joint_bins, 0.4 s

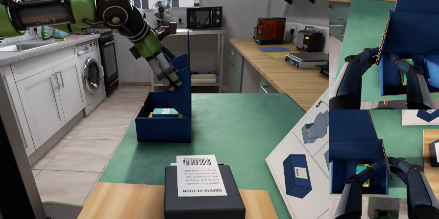R joints -20 8 86 40 -63 79, 591 15 178, 52 9 -85, 18 -98 0, 17, tips 0 -17 145, 12 16 146, -12 19 147. L joints 14 -7 94 55 -66 46, 562 233 158, 70 1 -71, 1 -100 0, 17, tips 0 17 145, 12 -15 147, -12 -18 148. Torso joints 808. Base. Camera 700 -577 351, -21 90 -38, 98 21 -5

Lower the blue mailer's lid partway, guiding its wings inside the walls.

119 127 129 110 145 156 31 128 128 128 128 128 128 128 126 128 112 122 133 114 161 157 32 128 128 128 128 128 128 128 129 127 128 128 128 128
